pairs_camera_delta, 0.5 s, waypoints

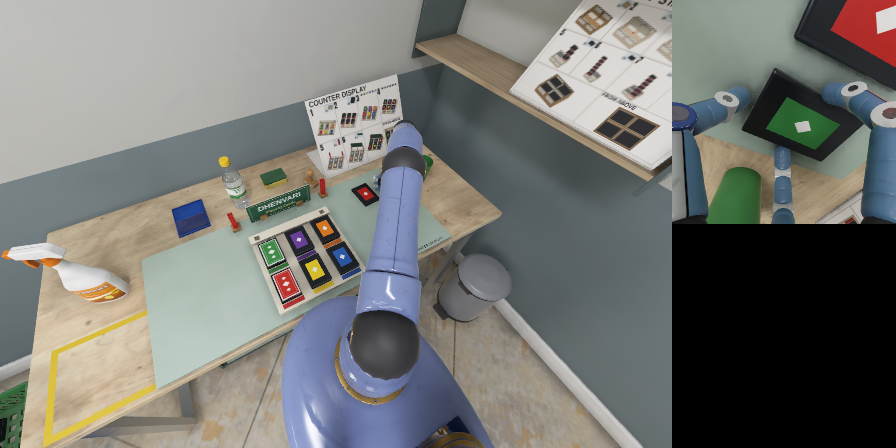R 213 -142 1037, -1 58 81, -44 -73 52, 74, tips 0 -41 146, 41 22 146, -41 22 146. Base. Camera 779, 0 -59 -81

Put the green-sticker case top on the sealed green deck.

position x=-35 y=-3 z=-47 rotation rx=+0.1 ry=+0.0 rz=+0.1 grip=-15 thumb thumb_x=+0 thumb_y=+1 thumb_z=+0 index index_x=-5 index_y=-1 index_z=+0 middle middle_x=+4 middle_y=-1 middle_z=-1 | base forward=+0 left=+0 turn_left=+0.0
